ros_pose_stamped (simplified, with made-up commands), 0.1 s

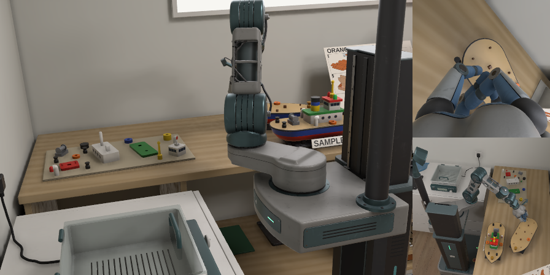R 12 -604 121, -4 -53 -85, -100 8 0, 0, tips 0 -9 157, -23 0 97, 0 10 158, 14 0 130. Base. Camera 548 1013 557, -22 -92 -32, -97 25 -4
pose: {position: {x: 0.0124, y: -0.6041, z: 0.1214}, orientation: {x: 0.651, y: -0.708, z: 0.186, w: 0.201}}
gripper: {position: 0.0002}
thumb: {thumb_x: 0.0000, thumb_y: -0.0093, thumb_z: 0.1573}
index: {index_x: -0.0227, index_y: 0.0000, index_z: 0.0971}
middle: {middle_x: 0.0000, middle_y: 0.0099, middle_z: 0.1577}
ring: {ring_x: 0.0144, ring_y: 0.0000, ring_z: 0.1297}
base: {forward: 0.0000, left: 0.0000, turn_left: 0.000}

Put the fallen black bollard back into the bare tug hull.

pose: {position: {x: 0.0127, y: -0.6035, z: 0.1203}, orientation: {x: 0.627, y: -0.675, z: 0.263, w: 0.286}}
gripper: {position: 0.0000}
thumb: {thumb_x: 0.0000, thumb_y: -0.0096, thumb_z: 0.1575}
index: {index_x: -0.0234, index_y: 0.0000, index_z: 0.0981}
middle: {middle_x: 0.0000, middle_y: 0.0096, middle_z: 0.1575}
ring: {ring_x: 0.0172, ring_y: 0.0000, ring_z: 0.1269}
base: {forward: 0.0001, left: 0.0000, turn_left: 0.000}
